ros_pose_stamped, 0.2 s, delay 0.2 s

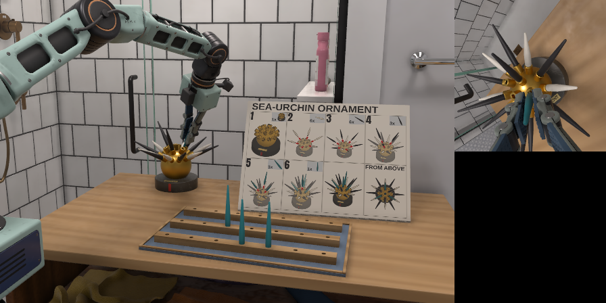R 763 -146 165, 39 34 -86, -43 -76 -50, 11. Base. Camera -542 -535 425, 95 20 -22, 21 -98 0
pose: {position: {x: 0.7633, y: -0.1458, z: 0.1649}, orientation: {x: -0.926, y: 0.267, z: -0.145, w: 0.226}}
gripper: {position: 0.0106}
base: {forward: 0.0000, left: 0.0000, turn_left: 0.000}

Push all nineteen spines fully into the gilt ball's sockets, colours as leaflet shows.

pose: {position: {x: 0.7680, y: -0.1383, z: 0.1514}, orientation: {x: -0.926, y: 0.267, z: -0.145, w: 0.225}}
gripper: {position: 0.0000}
